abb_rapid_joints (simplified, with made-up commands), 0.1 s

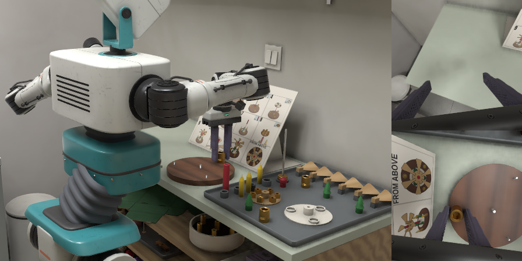R joints 93 -1 -103 66 98 -80 164, 500 42 40, 0 0 -100, -99 15 0, 38. L joints -20 63 47 133 -116 102 -142, 371 474 159, 47 17 -87, 34 -94 0, 128. Torso joints 316. Base. Camera -683 -1168 618, 64 72 -28, 75 -66 2
T_ROB_R: MoveAbsJ [92.7,-0.8,-102.8,65.5,97.9,-79.7,163.8], v10, fine, tool0;
T_ROB_R: g_MoveTo 37.5;
T_ROB_L: MoveAbsJ [-20.4,62.7,46.8,133.4,-115.7,101.6,-142.3], v10, fine, tool0;
T_ROB_L: g_MoveTo 128.0;
Set_torso [315.8];
Set_base [0.0,0.0,0.0];

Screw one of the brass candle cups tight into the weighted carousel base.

T_ROB_R: MoveAbsJ [92.7,-0.8,-102.8,65.5,97.8,-79.6,163.8], v10, fine, tool0;
T_ROB_R: g_MoveTo 38.5;
Set_base [-0.1,0.0,0.0];
